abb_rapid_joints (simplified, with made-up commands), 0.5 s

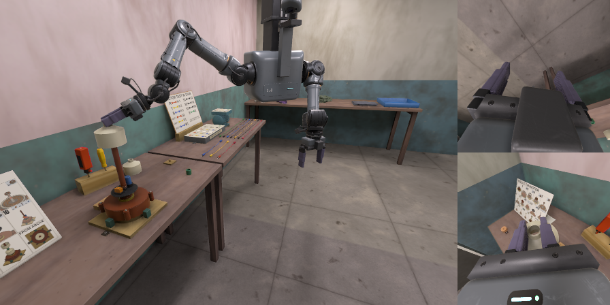R joints -9 126 -34 94 -40 -35 -3, 366 -859 1206, 21 -90 -37, -97 -23 1, 28. L joints 24 -10 -40 90 19 -115 27, 461 -44 949, 0 0 -100, 7 -100 0, 94. Torso joints 486. Base. Camera 1197 -672 1374, -88 28 -38, 31 95 -3
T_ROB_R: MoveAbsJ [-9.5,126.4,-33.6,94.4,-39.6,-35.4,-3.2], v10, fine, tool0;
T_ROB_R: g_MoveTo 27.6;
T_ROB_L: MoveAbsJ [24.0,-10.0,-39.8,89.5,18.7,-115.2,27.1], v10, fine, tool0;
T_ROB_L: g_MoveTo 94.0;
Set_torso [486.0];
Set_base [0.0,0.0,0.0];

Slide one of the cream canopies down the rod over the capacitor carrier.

T_ROB_R: MoveAbsJ [-13.3,121.9,-32.1,93.2,-37.9,-39.6,-3.5], v100, fine, tool0;
T_ROB_R: g_MoveTo 0.0;
